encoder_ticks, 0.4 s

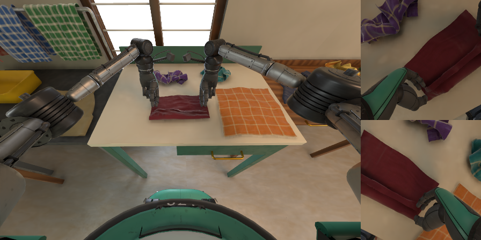R joints 84 23 -83 62 87 -97 39, 509 -111 897, -76 0 -65, 65 0 -76, 20, tips 15 29 124, 23 64 126, 6 64 126, -10 40 66, -21 39 60. L joints 73 22 -61 65 70 -107 37, 504 122 902, -76 0 -65, -65 0 76, 20, tips 15 -29 125, 24 -64 125, 6 -64 125, -10 -40 66, -21 -39 59. Torso joints 259. Base. Head 0 48. Camera 124 0 1303, 58 0 -81, 0 -100 0
3007,2309,1108,2756,3035,943,2493,20,15,29,124,23,64,126,6,64,126,-10,40,66,-21,39,60,2876,2301,1350,2792,2845,827,2473,20,15,-29,125,24,-64,125,6,-64,125,-10,-40,66,-21,-39,59,259,0,0,2048,2049,2595

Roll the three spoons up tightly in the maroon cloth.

3038,2382,1094,2908,2998,1007,2570,16,15,32,124,23,62,126,6,62,126,-10,40,65,-21,39,59,2869,2355,1363,2920,2807,868,2528,16,15,-31,125,24,-61,125,6,-62,125,-10,-40,66,-21,-40,59,259,0,0,2048,2048,2595
